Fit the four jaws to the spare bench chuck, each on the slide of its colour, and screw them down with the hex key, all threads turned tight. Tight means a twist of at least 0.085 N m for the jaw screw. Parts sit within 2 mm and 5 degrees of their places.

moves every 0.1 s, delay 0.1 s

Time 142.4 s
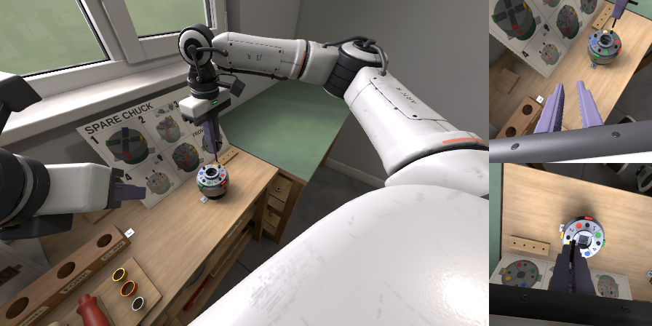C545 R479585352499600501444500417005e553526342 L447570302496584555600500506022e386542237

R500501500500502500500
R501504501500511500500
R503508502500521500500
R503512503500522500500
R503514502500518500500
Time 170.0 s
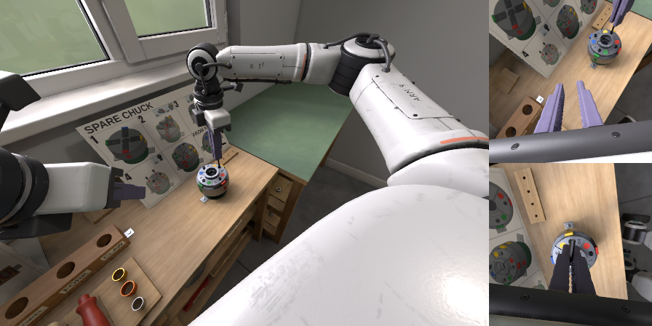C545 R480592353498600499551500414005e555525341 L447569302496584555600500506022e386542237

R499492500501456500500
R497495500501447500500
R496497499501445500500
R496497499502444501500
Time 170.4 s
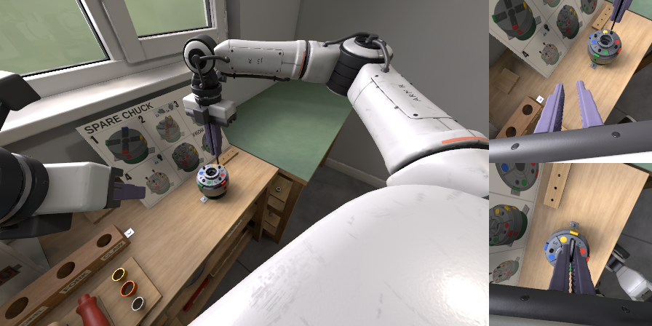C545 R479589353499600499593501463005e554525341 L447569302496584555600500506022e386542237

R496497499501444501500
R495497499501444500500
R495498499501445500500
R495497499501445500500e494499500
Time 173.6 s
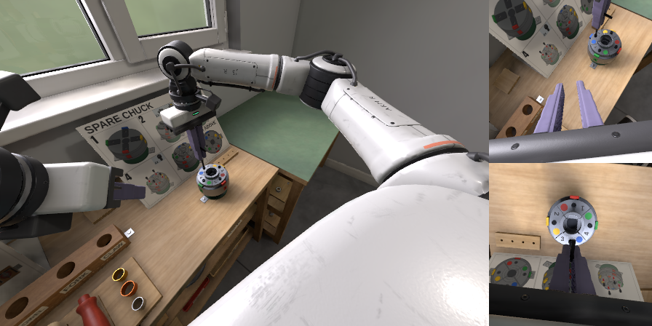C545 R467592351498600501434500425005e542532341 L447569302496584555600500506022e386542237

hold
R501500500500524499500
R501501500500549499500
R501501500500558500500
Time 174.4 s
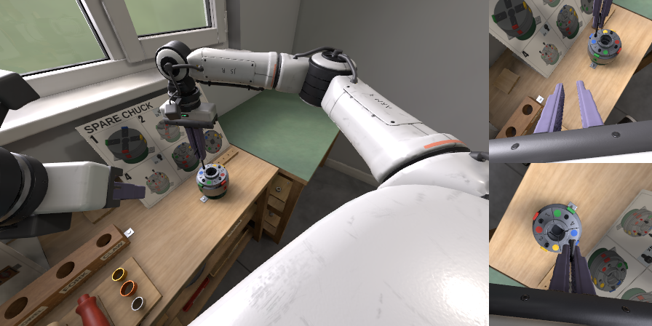C545 R467591352500600502404500529005e542530341 L447569302496584555600500506022e386541237

R500501500500558499500
R500501500500558500500
R500501500500559500500
R500501500500559500500
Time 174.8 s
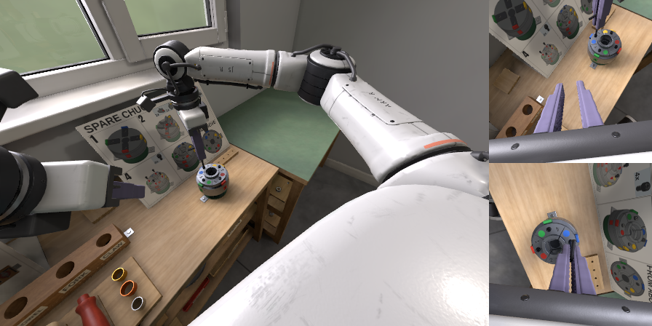C545 R467591351502600501462500592005e540529341 L447569303496584555600500506022e386541237

R500501500500559500500
R500501500501559500500
R500501500501558500500
R500501500500558500500
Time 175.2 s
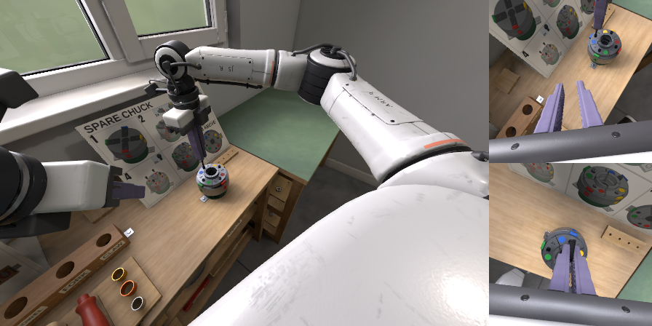C545 R467591351502600499548500588005e540529341 L447569302496584555600500506022e386541237

R500501500500559500500
R499501500500559500500
R499501501500559499500
R500501501500559499500
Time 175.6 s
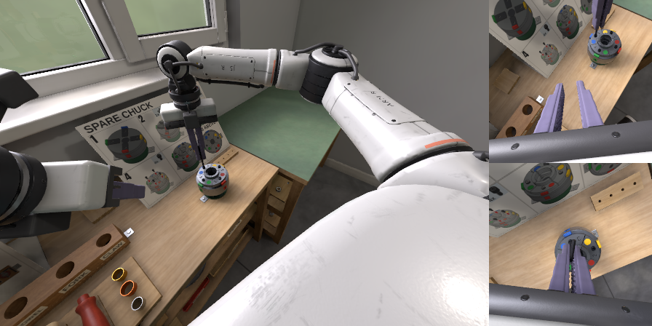C545 R467591351500600498598500518005e541528341 L447569302496584555600500506022e386541237

R500501501501558500500e504493500
R500501501501558500500
R500501501500559499500
R500501501500559499500
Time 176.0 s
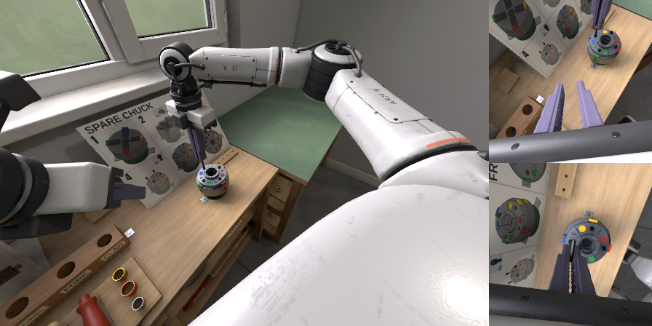C545 R467592351498600498583500444005e542527341 L447569303496584555600500506022e386542237

R500500501500555499500
R500497501500534500500
R500493501500508500500
R501492500501477500500
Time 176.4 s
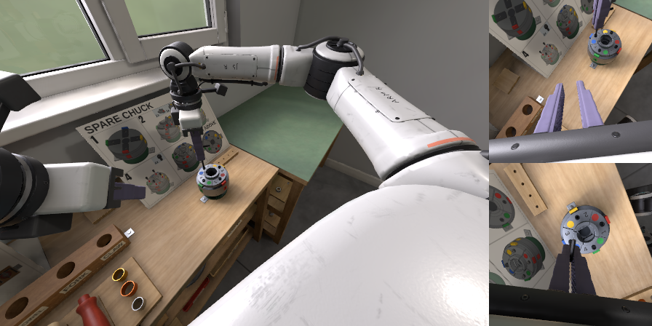C545 R467591351498600499523499403005e543526341 L447569302496584554600500506022e386542237

R500496499501453500500
R500500499500443500500
R500500500500441500500
R500500500500441500500
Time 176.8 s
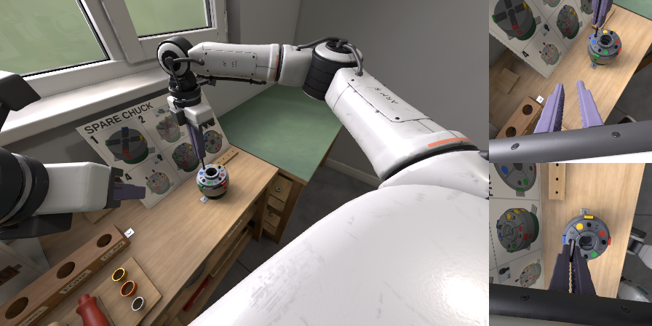C545 R467590351499600498580500440005e542526341 L447569302496584555600500506022e386542237

R500500499500442500500
R501501500500442500500
R501500501500441500500
R500500500500441501500
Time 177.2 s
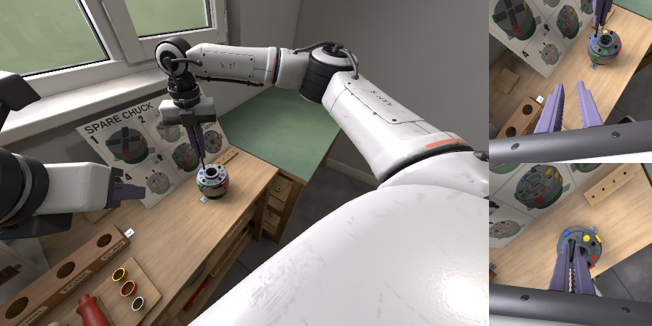C545 R467590351501600498597500524005e541528341 L447569302496584555600500506022e386542237

R500500500500441501500e500499500
R501501501500442500500
R500500501500442500500
R500500500500441500500
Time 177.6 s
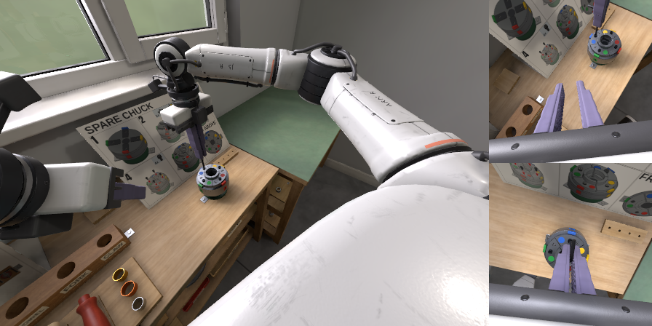C545 R467590351502600499543500590005e540528341 L447569302496584555600500506022e386542237

R500500500500441500500
R500500500500441500500
R500500500500441500500
R500500501500442500500
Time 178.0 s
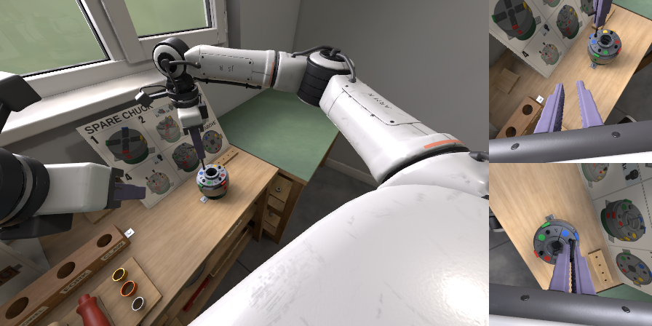C545 R467590351502600501456500590005e540530341 L447569302496584555600500506022e386542237

R499500501500442500500
R499500500500441500500
R500500500500441500500
R500500500500441500500
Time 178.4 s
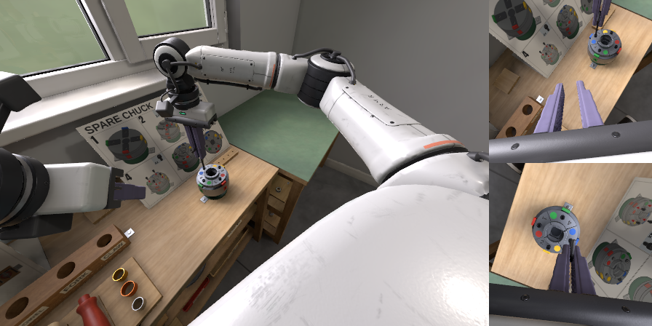C545 R467590352501600502406500533005e541531341 L447569302496584555600500506022e386542237

R499500500500442500500e503498500
R499501500500442500500
R500500500500445500500
R500500500500466500500
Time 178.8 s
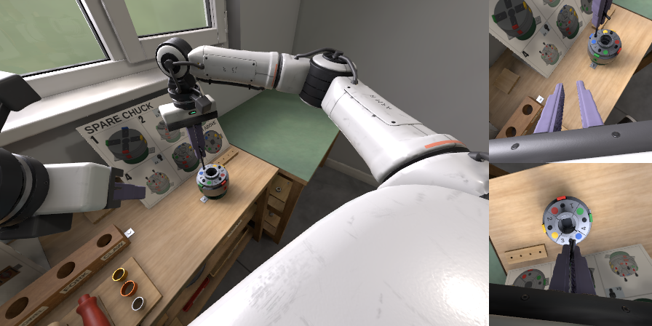C545 R467590352499600501421500439005e542531341 L446569302496584555600500506022e386542237

R500500499500488500500
hold
R500500500
hold
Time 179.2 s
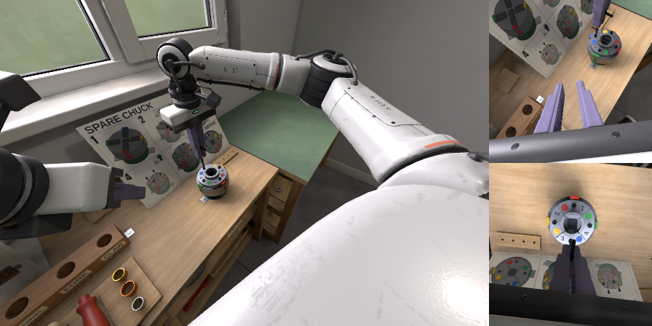C545 R467590351498600501435500424005e542531341 L447569302496584555600500506022e386542237

hold
R500501500
R500504500
R500506500500504500500
R500504500500525500500
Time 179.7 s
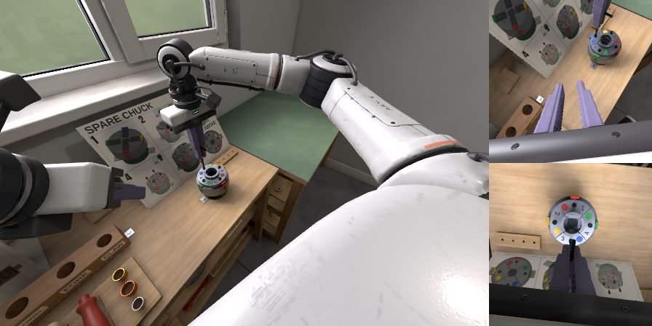C545 R467591352498600501434500425005e542532341 L447569302496584555600500506022e386542237

R500502500500547499500
R501501500500556499500
R501501500500558500500
R501501500500559500500
